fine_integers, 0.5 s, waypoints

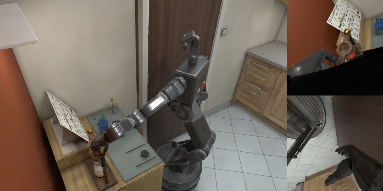R 91 -196 717, -81 -41 -42, 54 -26 -80, 96, tips 15 -12 123, 21 106 124, 4 106 125, -13 107 122, -28 104 102. L 175 791 1115, 0 1 -100, -97 -24 0, 22, tips 17 -27 124, 24 -64 125, 7 -64 125, -10 -43 56, -22 -42 51. Base. Camera -422 1314 2055, 42 -68 -59, -85 -53 0
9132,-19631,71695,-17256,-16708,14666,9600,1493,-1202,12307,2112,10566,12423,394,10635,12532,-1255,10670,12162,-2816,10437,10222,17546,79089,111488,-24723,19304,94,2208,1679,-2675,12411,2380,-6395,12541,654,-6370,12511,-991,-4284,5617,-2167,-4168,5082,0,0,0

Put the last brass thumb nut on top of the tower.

9130,-19626,71703,-17252,-16710,14662,9600,1492,-1200,12307,2112,10562,12425,393,10631,12533,-1256,10666,12164,-2816,10434,10224,17502,79120,111354,-28374,13453,82,2418,1647,-2523,12423,2369,-6475,12540,660,-6531,12531,-1015,-4232,5580,-2101,-4086,5150,1,1,-4
